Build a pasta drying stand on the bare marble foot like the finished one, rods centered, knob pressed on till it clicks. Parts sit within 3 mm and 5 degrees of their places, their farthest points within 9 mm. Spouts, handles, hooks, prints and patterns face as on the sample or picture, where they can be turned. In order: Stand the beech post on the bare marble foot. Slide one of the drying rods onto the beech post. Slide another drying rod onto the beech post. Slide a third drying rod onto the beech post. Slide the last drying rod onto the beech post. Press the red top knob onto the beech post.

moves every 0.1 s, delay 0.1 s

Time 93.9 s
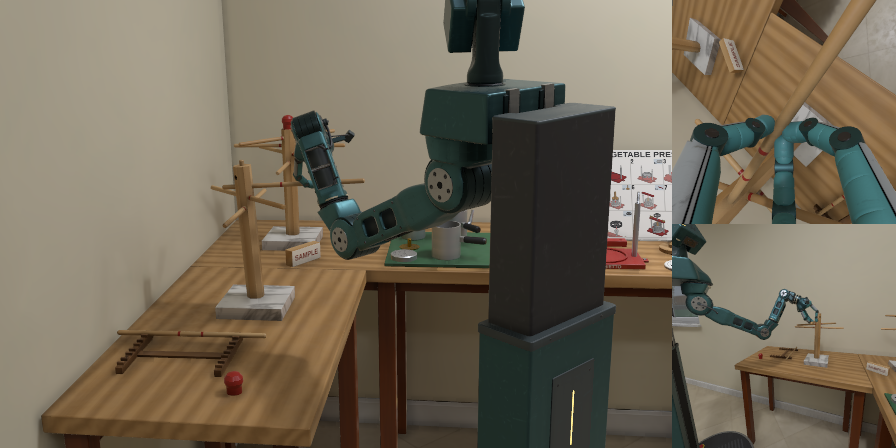C515 R482605751499586551485550415005t500482652i506504648m494504648e505616675

R467502506
R467501506
R466502506
R467502506
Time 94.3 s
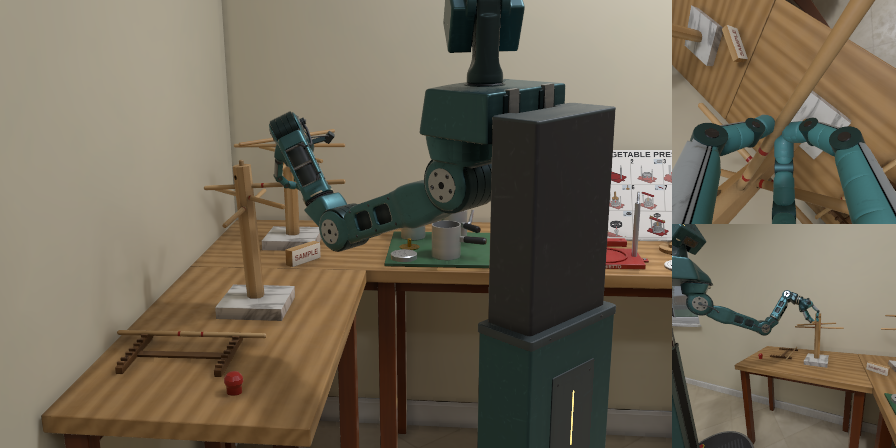C515 R470606753499586550485550415005t500482652i506504648m494504648e499611674

R468501505
R470501505
R474501504
R479501504
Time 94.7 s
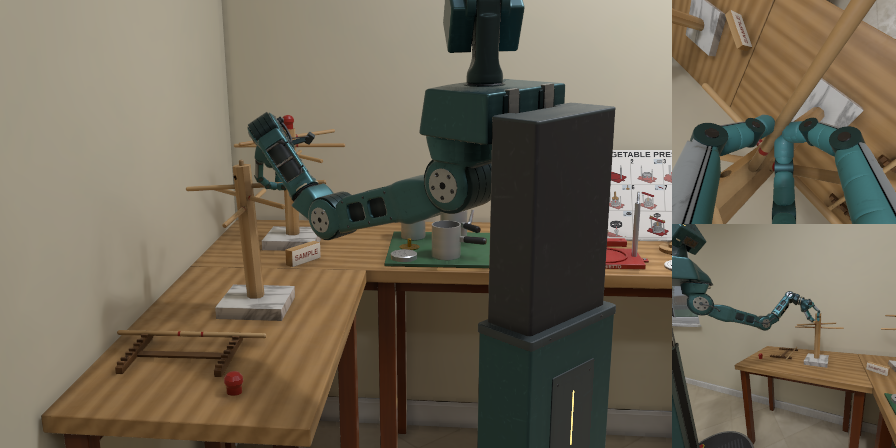C515 R459606755499586551485550415005t500482652i506504648m494504648e494604673

R484501503m511494492
R487500502
R492500501
hold
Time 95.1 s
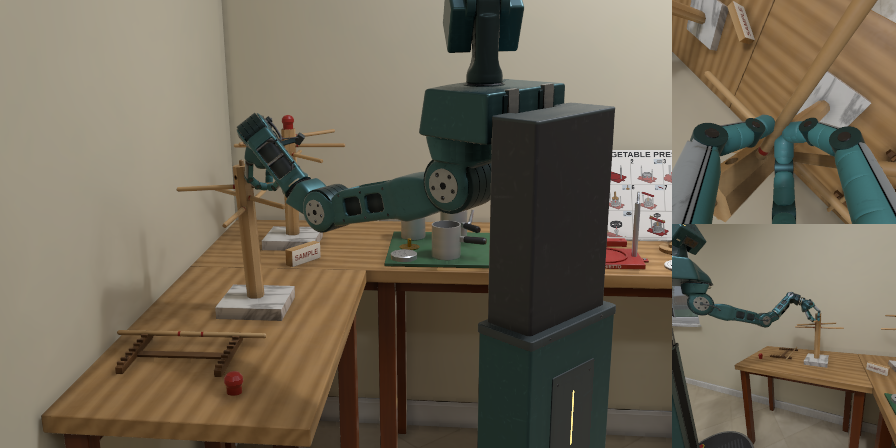C515 R454607755499586551486550415005t500482652i506504648m494504648e493601673

hold
hold
R497500501
hold
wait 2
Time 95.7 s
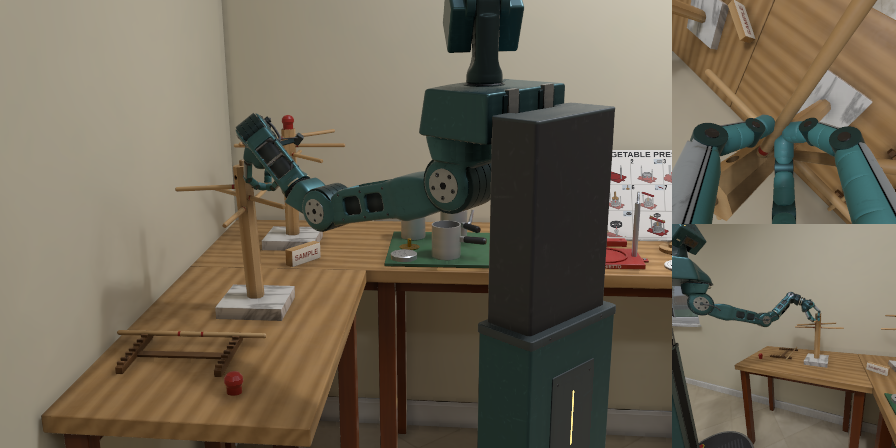C515 R454607756499586551486550415005t500482652i506504648m494504648e493601673

R499500500
R501500499501499501500
R504501498501500502500
R507501498501500503500
R508501498500500503500
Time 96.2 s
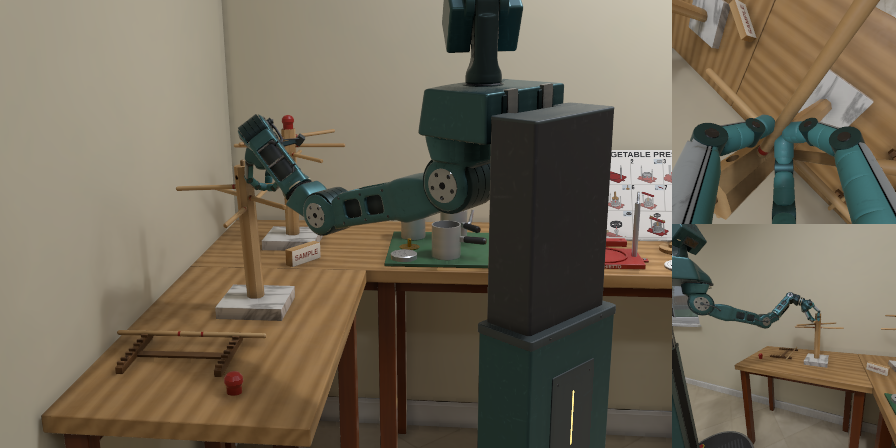C515 R455607755496586552485551415005t500482652i506503648m494504648e494604672

R508501499500500502500
R506500499500500502500
R504500499
hold
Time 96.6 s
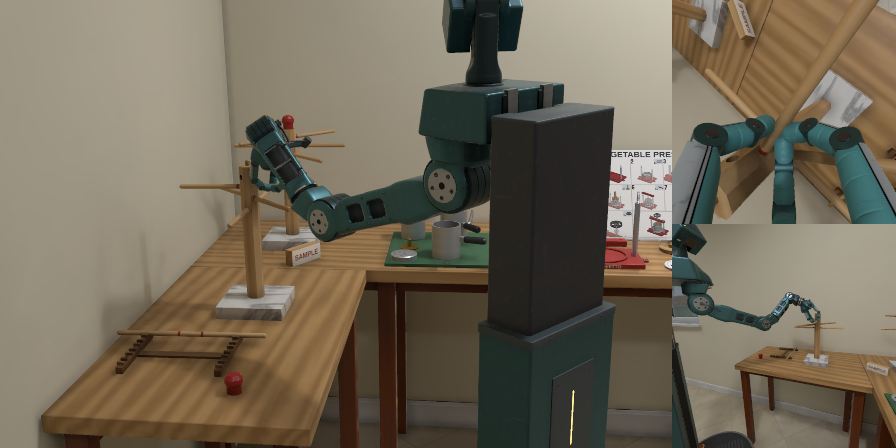C515 R457607755494585552483550415005t500482652i506503648m494504648e495607673

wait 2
Rt500516492i491495494m509495494
Rt500507496i500500499m500500499
Rt500498499i511506503m489506503
Rt500494500i515508505m486508505
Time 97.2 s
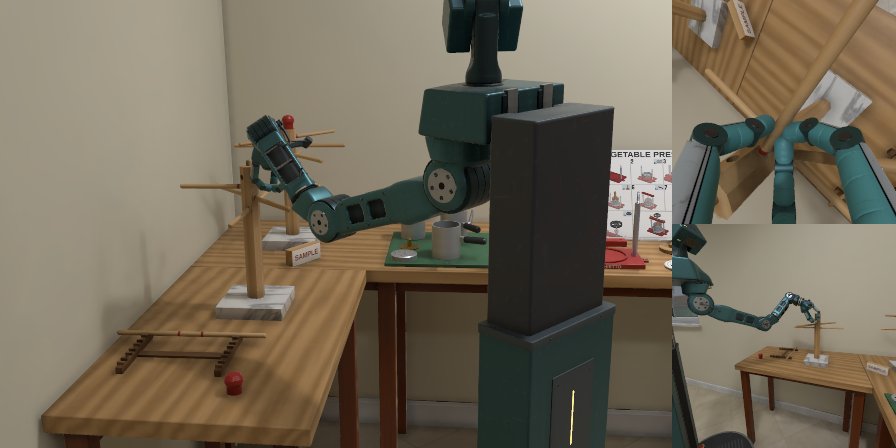C515 R458607755494585552483550415014t500480652i511506649m489507649e495607673

Ri515509505m485509505
Rt500496501i509505503m492504503
Rt500499500i503501500m498501500
hold
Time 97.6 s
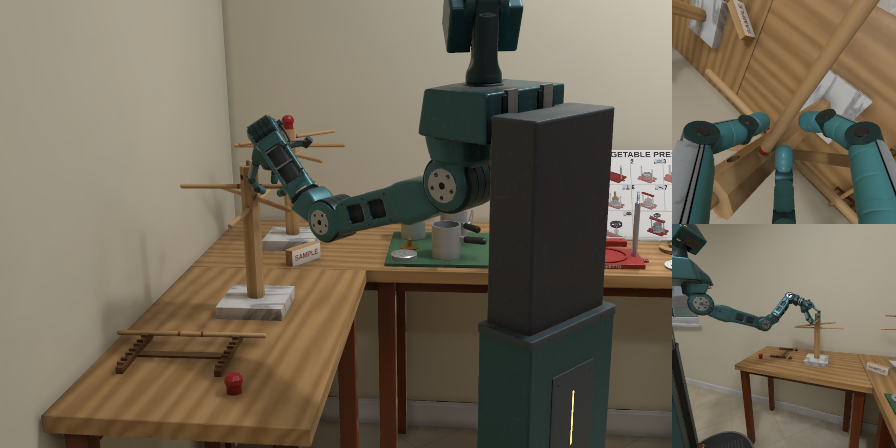C515 R458607755494585552483550415033t500476652i522513652m479512652e496607673

R500496498
R501490494i499500500
R500483485500501500500
R498481476499501500500
R495485464497501500500
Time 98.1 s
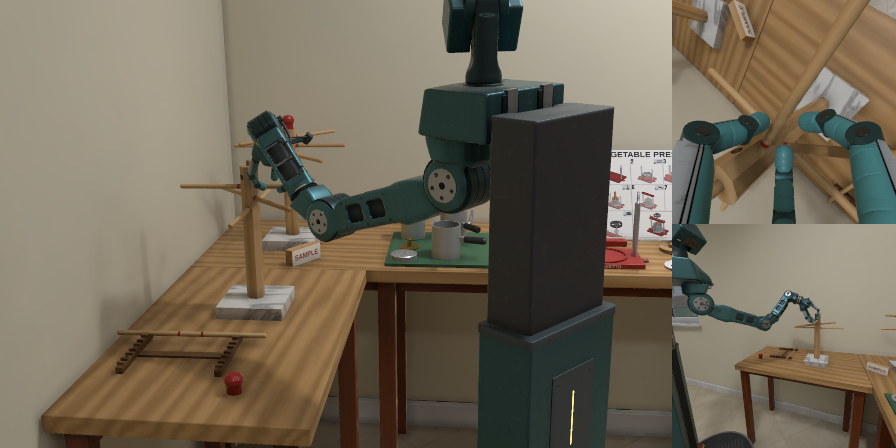C515 R458602750494586551483550415032t500476652i521512652m479512652e493606671

R493494454495501501500
R491506449494501502500
R491517449493500502500
R491526452493500502500
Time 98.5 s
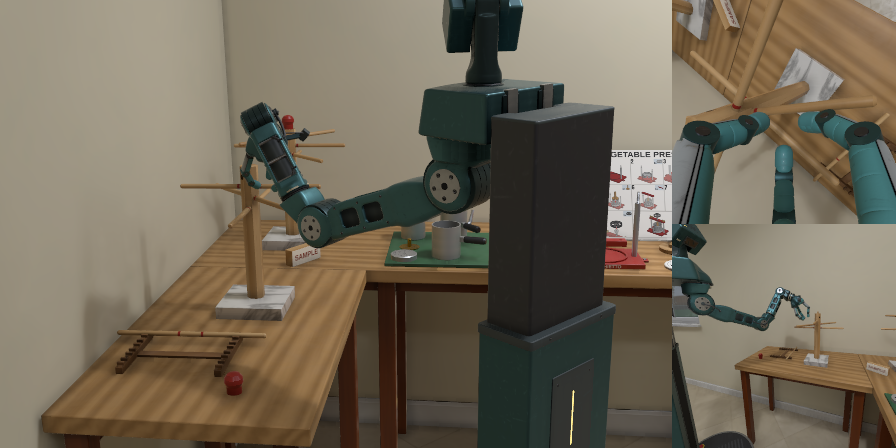C515 R455602731493589546481544412032t500476652i521512652m479512652e489611663

R492533456493500502500
R490538461494500502500
R488542466495500502500
R485545472495501501500
